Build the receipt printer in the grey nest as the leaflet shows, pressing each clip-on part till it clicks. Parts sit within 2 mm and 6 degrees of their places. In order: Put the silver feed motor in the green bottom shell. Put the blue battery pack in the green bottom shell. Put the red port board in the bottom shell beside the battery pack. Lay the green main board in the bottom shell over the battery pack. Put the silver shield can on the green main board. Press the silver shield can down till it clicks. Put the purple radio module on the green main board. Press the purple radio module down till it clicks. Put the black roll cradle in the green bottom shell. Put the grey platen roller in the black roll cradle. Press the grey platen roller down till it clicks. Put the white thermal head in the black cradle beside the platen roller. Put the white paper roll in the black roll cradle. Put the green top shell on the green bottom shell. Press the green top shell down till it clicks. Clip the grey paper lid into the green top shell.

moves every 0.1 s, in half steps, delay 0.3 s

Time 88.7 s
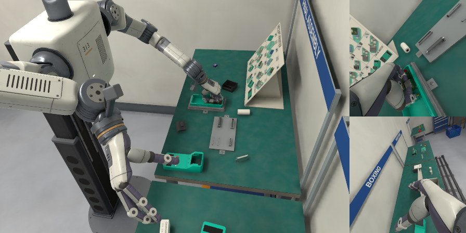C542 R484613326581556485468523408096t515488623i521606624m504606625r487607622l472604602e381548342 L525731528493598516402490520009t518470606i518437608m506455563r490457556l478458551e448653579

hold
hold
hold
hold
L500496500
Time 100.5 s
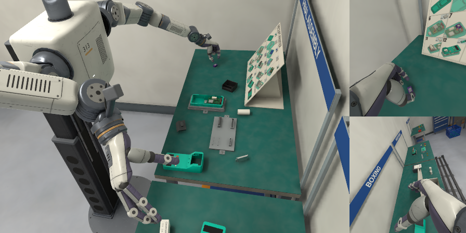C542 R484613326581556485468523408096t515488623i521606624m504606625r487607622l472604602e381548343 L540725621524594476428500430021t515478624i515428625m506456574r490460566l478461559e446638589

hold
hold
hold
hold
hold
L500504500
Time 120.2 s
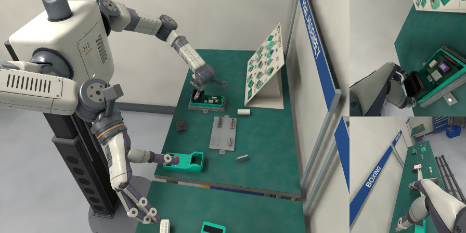C542 R484613326581556485468523408096t515488623i521606624m504606625r487607622l472604602e381548342 L508720534463593508479500402041t515492625i515417625m506455563r490457556l478459551e474644567

hold
L500500500498502498500
L500502500497502497500
L500504500497502497500
L500508500
L500510500
L498510500
L498510502
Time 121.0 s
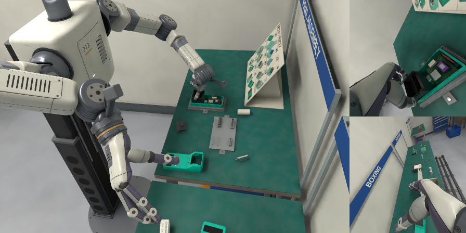C542 R484613326581556485468523408096t515488623i521606624m504606625r487607622l472604602e381548342 L508721534465593507477499403041t515492625i515417625m506455563r490457556l478459551e473644568

L498510502
L498510502
L498510500
L500512500
L500512500
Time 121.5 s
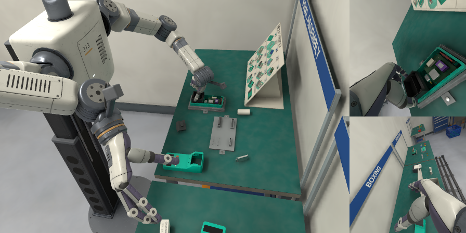C542 R484613326581556485468523408096t515488623i521606624m504606625r487607622l472604602e381548342 L507723534465593507477499403041t515492625i515417625m506455563r490457556l478459551e473645567

L500510500
L500508500
L500508500
hold
hold
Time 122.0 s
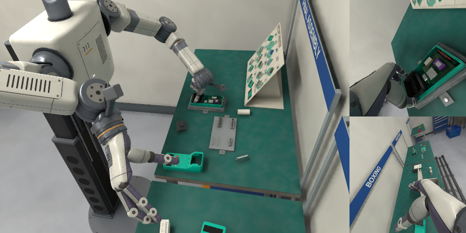C542 R484613326581556485468523408096t515488623i521606624m504606625r487607622l472604602e381548342 L507727535465593507477499403041t515492625i515417625m506455563r490457556l478459551e472647566

hold
Lt501495500i500505500
Lt500501500i500501500
Lt500502500i500498500
L500500500t500504500i500496500
Li500496500
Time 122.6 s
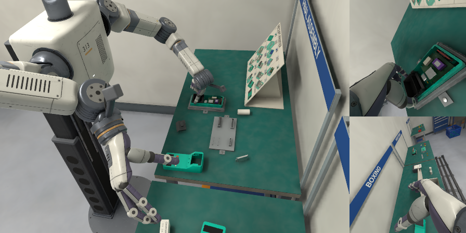C542 R484613326581556485468523408096t515488623i521606624m504606625r487607622l472604602e381548342 L507727534465593507477499403042t515492625i515417625m506455563r490457556l478459551e472647566

hold
Lt500499500i500498500
hold
Li500497500m500500501r500501501l500500501
Lm500500502
L500494500
L500482500
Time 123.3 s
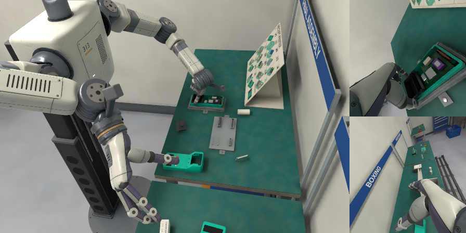C542 R484613326581556485468523408096t515488623i521606624m504606625r487607622l472604602e381548342 L507727534465593507477499403048t515495625i515410625m506455563r490458556l478459551e472647566

L500474500500502492500t500501500m500501503r500500503l500500501
L498476498498506479500m500501505r500501504l501502505
L497482495497510469500t500490499i500512500m500501509r500502509l501502508e485482530
L495486493496512464500
L498488491496514464500t500490500i500512500
L501490488498516465500t500490500i500512500
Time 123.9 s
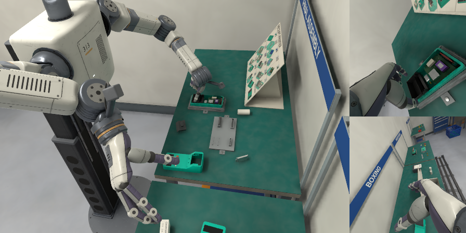C542 R484613326581556485468523408096t515488623i521606624m504606625r487607622l472604602e381548342 L507722534475597507474501403048t515496625i515410625m506456568r490459560l478460555e470644571

L503490484497518467500t500491500i500512500
L506490483499520467500t500491500i500511500
L507492479501524469500t500491500i500505500
L510492474502528472500t500499500i500503500
L515492470503530478500t500495499i501508498m500500498r500500498l500500498
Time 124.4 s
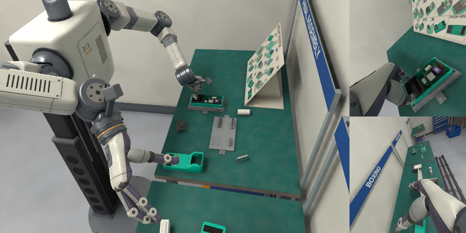C542 R484613326581556485468523408096t515488623i521606624m504606625r487607622l472604602e381548343 L509720531505600505463507407023t515480624i515428625m506457574r490460566l479461560e467642575

L518494467505534485500t500499500i500502500m500499500r500499500l501500500e507498495
L520494464507536489500t501495499i501505499m500500499r500500499l500500499e511496494
L523496460508538493500t500501500i500498500m500500501r500500501l500500501e511496494
L523498462509538496500t500499500i500498500e511496494
L523498462509538498500m500500501
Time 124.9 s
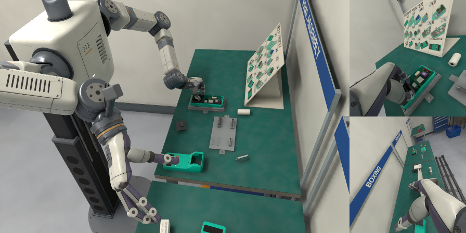C542 R484613326581556485468523408096t515488623i521606624m504606625r487607622l472604602e381548343 L513717524528596503443519420011t515473624i516438625m506456573r490460565l479461559e466643575

L523498462509538498500i499498501
L523500460509538498500
L523502460509538498500
L523504462508538500500
L525504462508538500500e516488493
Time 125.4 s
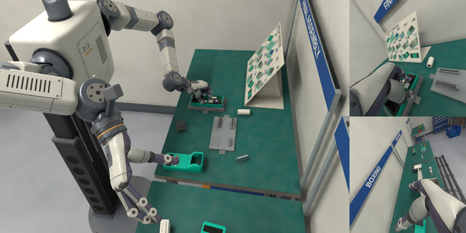C542 R484613326581556485468523408096t515488623i521606624m504606625r487607622l472604602e381548343 L519717514533595500420527447011t515471624i516435625m506456574r490460566l478461560e469642574

L523506462508538500500e516488491
L525508461508538500500e516490491
L523510462508538500500e514492491
L522514466508538500500e514492491
L520520467509538498500
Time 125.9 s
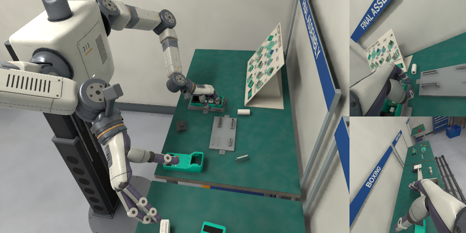C542 R484613326581556485468523408096t515488623i521606624m504606625r487607622l472604602e381548343 L526718502532595496406531484011t515471624i515435626m506456574r490460566l478461560e473639571

L514526474507532495500
L508524483505522495500
L503518495503510497500
L500512498500504498500
hold
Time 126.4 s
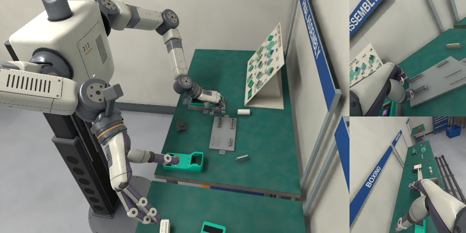C542 R484613326581556485468523408096t515488623i521606624m504606625r487607622l472604602e381548342 L531722494532594493407533515011t515471624i515435626m506456574r490460566l478461560e476639569

hold
hold
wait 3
L500504502
L502508502
L502516500
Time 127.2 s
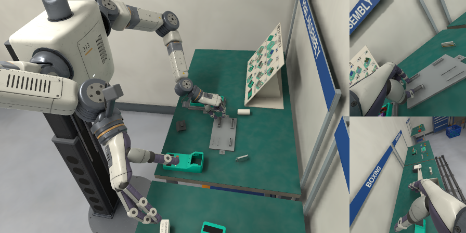C542 R484613326581556485468523408096t515488623i521606624m504606625r487607622l472604602e381548342 L531725493533594492408534520011t515471624i515435626m506456574r490460566l478461560e476640568

L500520500500502500500
L500522502
L502522502t500496501i501506500
L500518500
L500510500t500496500i501506500
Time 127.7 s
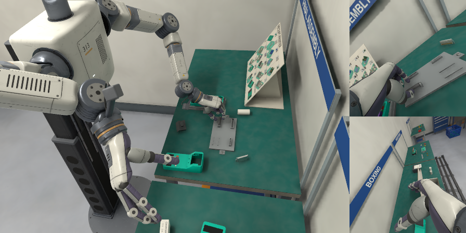C542 R484613326581556485468523408096t515488623i521606624m504606625r487607622l472604602e381548342 L531729493533594492408534521011t515471624i515435626m506456574r490460566l478461560e475642567

L500504500t499494500i500505500
Lt500496499i500504499
Lt500493498i501508497m500500497r500500497l501500497
Lt500498500i500502500m500500501r499500500l501500500
Lt500499500i500501500m500500501r500500501
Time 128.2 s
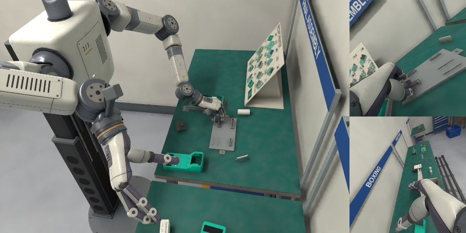C542 R484613326581556485468523408096t515488623i521606624m504606625r487607622l472604602e381548342 L531732493533594492408534521001t515465625i516442626m506456574r490460566l478461560e475644566

Lt501495498i501505498m500501500r500500501l500500501
Lt501493498i502508497m500500497r500500497l500500497
Lr500500497l500500497
Li501508498m500500497r500500497
L500490500t500493498m500500497r500500497l501499498e506492501
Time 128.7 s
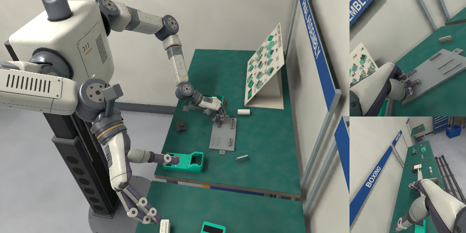C542 R484613326581556485468523408096t515488623i521606624m504606625r487607622l472604602e381548342 L531732493533594492408534521000t515464624i516443625m506457574r490460566l479461559e475644566

L498478502m500500497l501499498e507484508
L493460511502500500500m500500497r500500497l501499498e500474520
L488446526504500501500t501493498m500500497r500499497l500500498e490464535
L476446552504498499500e476456552
L463458574506498499500m500500497l500499498e464454562
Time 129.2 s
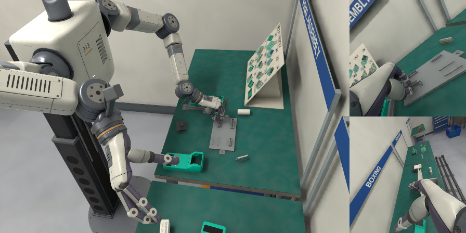C542 R484613326581556485468523408096t515488623i521606624m504606625r487607622l472604602e381548343 L531728494533594493408534521000t515464624i516443626m506456568r490460560l479460555e475641568

L456472589508498500500e453454563
L455484592508498502500m500499499r500499499e450454559
L453496592507498506500
L458504589508500512500
L467512577505500522500
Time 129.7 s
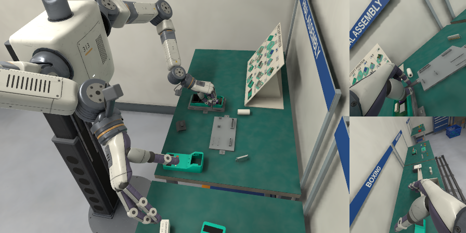C542 R484613326581556485468523408096t515488623i521606624m504606625r487607622l472604602e381548343 L523718511533594498408533521000t515464624i516443626m506456565r490459558l479459552e468631580

L476518562501500531500
L487520540497500534500
L495520521497500534500
L500518508497498524500
L502516502497500514500
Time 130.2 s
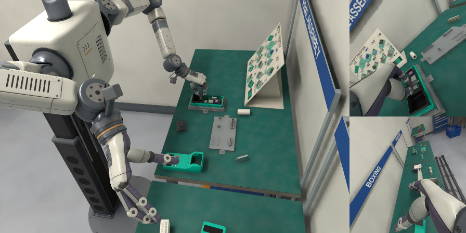C542 R484613326581556485468523408096t515488623i521606624m504606625r487607622l472604602e381548343 L512721532513599501403512522000t515464624i516443626m506455565r490458558l479459552e456619591

L500512502
L500506500
hold
hold
hold
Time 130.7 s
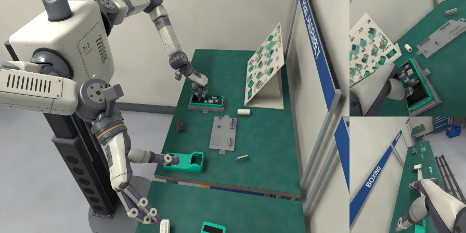C542 R484613326581556485468523408096t515488623i521606624m504606625r487607622l472604602e381548343 L512724533500600499402500522000t515464624i516443626m506455565r490458558l479459552e458618591

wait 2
L498502502500498500500
L498502502502494500500
L500504500502494500500
L500506498
L500510500
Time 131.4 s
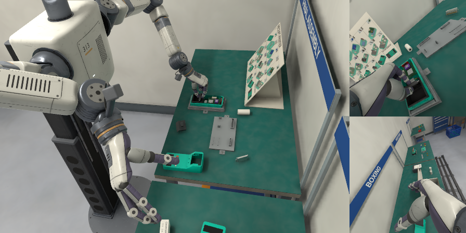C542 R484613326581556485468523408096t515488623i521606624m504606625r487607622l472604602e381548343 L512725534500600500402500521000t515464624i516443626m506455565r490458558l479459552e458619591

L500510500
L500510500
L500508498
L500506500
hold
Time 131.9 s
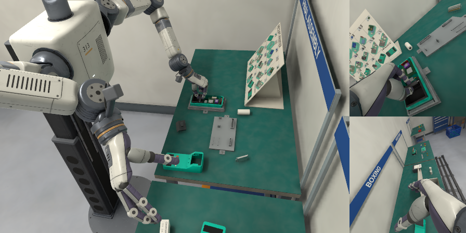C542 R484613326581556485468523408096t515488623i521606624m504606625r487607622l472604602e381548343 L512727534500600500402500519000t515464624i516443626m506455565r490458558l479459552e459620590

hold
L500502500t501495499i501505499
Lt500498500i500502500
Lt500501500i500499500
Lt500503500i499497500
Lt500505499i499495499
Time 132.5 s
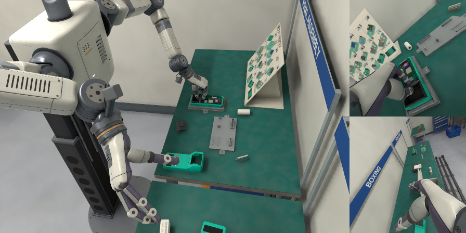C542 R484613326581556485468523408096t515488623i521606624m504606625r487607622l472604602e381548343 L512728533500600500402500519000t515464624i516443626m506455565r490458558l479459552e459621589

Lt500505499i499494499m500501503r500500503l500502502
Lt500503500i499496500m500501504r500500504l501502503
Li500498500m500500503r500501503l500501505
Lm500500502r500500502l500500504
Li500501500m500500502r500500502l500500503
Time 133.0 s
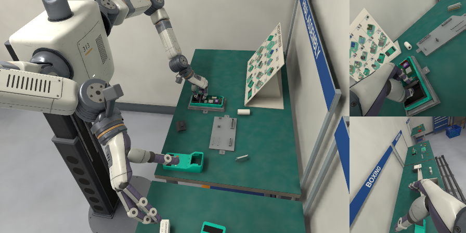C542 R484613326581556485468523408096t515488623i521606624m504606625r487607622l472604602e381548343 L512728533500600500402500519006t515468624i515439625m507456566r490458558l479459553e459621589

L500498500t500499500r500500502
L500488500m500500502r500500502l500500502
L500478500t500495500i500506500m500500504r500501503
L500480500t500495500i501506500
L500490500t500495500i501506500
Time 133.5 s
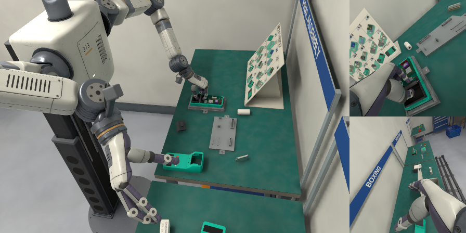C542 R484613326581556485468523408096t515488623i521606624m504606625r487607622l472604602e381548343 L512728533500600500402500519008t515470624i515437626m507456570r490459563l479461558e459621589

L500496500t500495500i501506500
L500498500t500496500i500506500
L500500502498500502500t500495500i500506499
Lt500495500
Lt500498499i500504499
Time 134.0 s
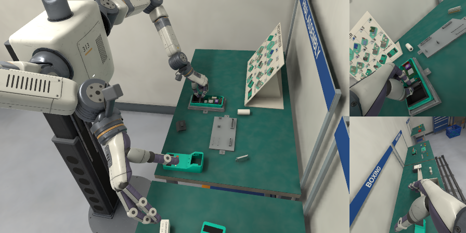C542 R484613326581556485468523408096t515488623i521606624m504606625r487607622l472604602e381548343 L512724533500600501402500519000t515463625i516445626m507456574r490460566l478461560e458619591

L500504500t500495498i501506498m500500498r500500499l501500498
L502508500m500500497r500500497
L502510500m500500497l500500497
L500512500m500500497r500500497
L498514500t501494498i501507498m500500497l500500498e510504494
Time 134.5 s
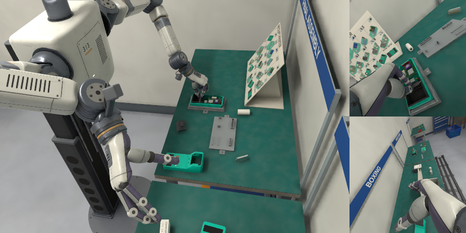C542 R484613326581556485468523408096t515488623i521606624m504606625r487607622l472604602e381548343 L512725534500600499402500519000t515460624i517449625m507456573r490460565l479461559e458619591

L498516500t501492497i501508497m500500497r500499498l500499498
L498520502t501492498m500500497r500499497l501499498
L496522501m500500497l500499498
L496520501r499499498l500499498
Lm500499498r499499498
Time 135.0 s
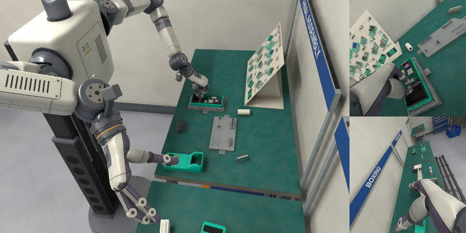C542 R483613326582556485468523408096t515488623i521606624m504606625r487607622l472604602e381548342 L512726533501600499402501519000t514461624i517450625m507456568r491459561l478460555e459619590

hold
L496518501t501494498i501506498l500500499
L496506501t500498499i500502499m500501500r500500501l501500500
L498492502t500501500i500499500m500501501l500500501
L498484498t500504500i500497500l500500501
L502476492500504500500t500505500i499495500m500500502r500501501l500501501
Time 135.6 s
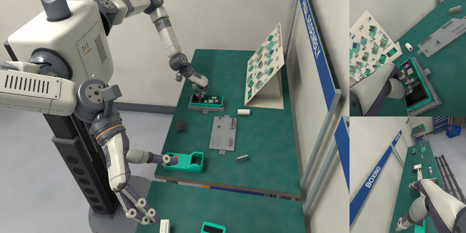C542 R483613326582556485468523408096t515488623i521606624m504606625r487607622l472604602e381548342 L512726533501600499402501519000t514461624i517450625m507455565r490458558l478459553e459619590

L510468472500512500500t500503500i499494500m500500505r500500502l501502503
L520466447498518500500t501504500i499493500m500500502r500500502l501501503
L529472423498524500500t501505500i499492500m500500502r500500502l501501504
L537478408498528500500m500500502r500500502l500501503e555506465
L541482400498530498500m499499503r500500502e565506455
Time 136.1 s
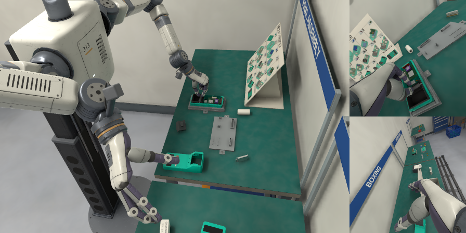C542 R484613326582556485468523408096t515488623i521606624m504606625r487607622l472604602e381548343 L513720529500600499403500524000t514465624i516444625m507456569r490459560l478460555e460617590

L539486400498530498500m499500502r500500502l500500502
L537492400498530500500m500500502r500500502
L539494398498532500500m500500502r500500502
L538496402498530498500m500500502
L539496400498530498500r500501501e567494421
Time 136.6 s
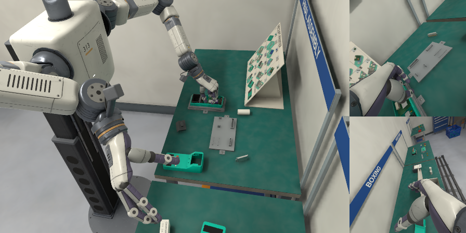C542 R484613326581556485468523408096t515488623i521606624m504606625r487607622l472604602e381548343 L523715504500600498413501549008t515470624i515437625m506456572r490459564l478461559e476619578

L539500400498530498500r500501501e567486412
L539502400497530497500e562482405
L537506400498530500500e559478392
L538506402498530500500e553472381
L539508400498530498500e547466361
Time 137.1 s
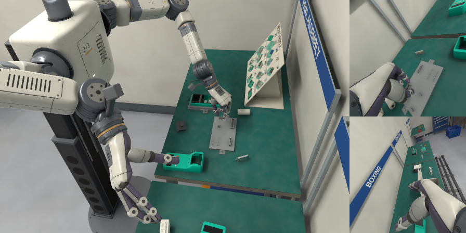C542 R484613326581556485467523408096t515488623i521606624m504606625r487607622l472604602e381548343 L533715477501600496430503571009t515470624i515437625m506456574r490460566l478461560e494617556

L538512402499530496500
L533512415499526496500
L528512430498520498500e503500394
L521514441498518498500e496526427
L517522451498518500500e492546445
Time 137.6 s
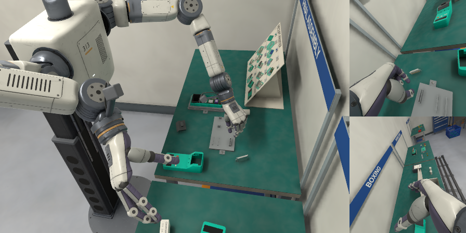C542 R484613326581556485467523408096t515488623i521606624m504606625r487607622l472604602e381548342 L543717451501600495452505588009t515470624i515437625m506456574r490460566l478461560e505609519

L516526454498516500500e486550452
L511528470500510498500e488548469
L505522485500504498500
L501514496
L500506500
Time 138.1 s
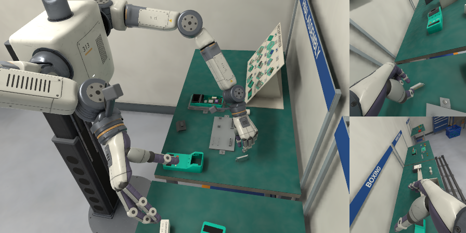C542 R484613326581556485468523408096t515488623i521606624m504606625r487607622l472604602e381548343 L549722437501600493467507594009t515470624i515437625m506456574r490460566l478461560e502619503

hold
hold
hold
hold
hold
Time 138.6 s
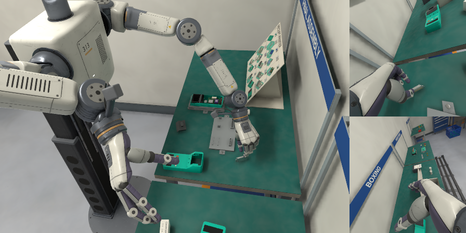C542 R484613326581556485468523408096t515488623i521606624m504606625r487607622l472604602e381548343 L549725436502600493468507595009t515470624i515437625m506456574r490460566l478461560e501621502

hold
L500504502500502500500
L500510502e496514507
L500516502e494520507
L500520502e493526505
L498522502
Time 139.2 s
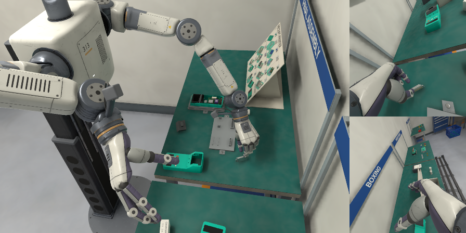C542 R484613326581556485468523408096t515488623i521606624m504606625r487607622l472604602e381548343 L549726436502600493469507595009t515470624i515437625m506456574r490460566l478461560e501622503

L500522502t500495500i500504500
L500518500
L500510498t500495500i501504500
L500506500t500495500i501505500e499514506
L500502500t500496500
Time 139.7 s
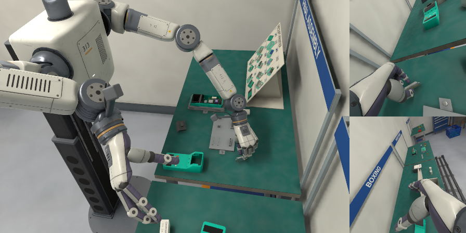C542 R484613326581556485468523408096t515488623i521606624m504606625r487607622l472604602e381548343 L549731437501600493469507595006t515468624i515438625m506456574r490460566l478461560e500628503

Lt500496500i500504500
Li500502500
Lt500496498i500504498l500500499
Lt500492497i501508497m500500497r500500497l501500497
Lt501492497i502509497
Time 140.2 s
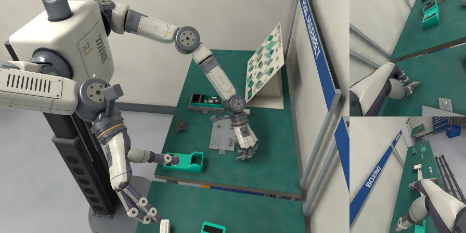C542 R484613326581556485468523408096t515488623i521606624m504606625r487607622l472604602e381548343 L549732437502600493469507595000t515462625i516443626m506456574r490460566l478461560e499630503

Lm500500497r500500497
Lm500500497r500500497l501500498
L500490502499500496500i501507497m500500497l501500498
L497478505496496491500m500500497r500500497l500500498
L492464517490490481500m500500497r500500497l500500498
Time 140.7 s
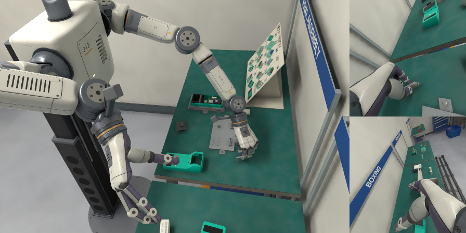C542 R484613326581556485468523408096t515488623i521606624m504606625r487607622l472604602e381548343 L549732436502600493469507595000t515462624i517445625m506456571r490460563l479461557e499630503

L483458531485486474500
L477456550486480472500m500500497r500499497l500499498
L472456570485476474500e462536651
L469460585488472481500m500500497l500499498e450534641
L465466595489470487500e443524627
